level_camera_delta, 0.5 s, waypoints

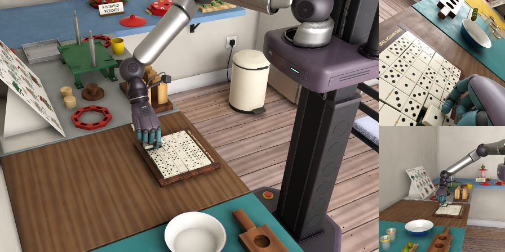R -92 835 1058, 0 100 -1, 43 -1 -90, 11, tips 18 28 107, 18 64 108, 7 45 63, -10 43 56, -22 42 51. Base. Camera 869, 2 58 81, 100 -3 0

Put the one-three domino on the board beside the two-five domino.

R499508502501495501489t499505497i501493497m500500500r500500500l500500500 B500500500
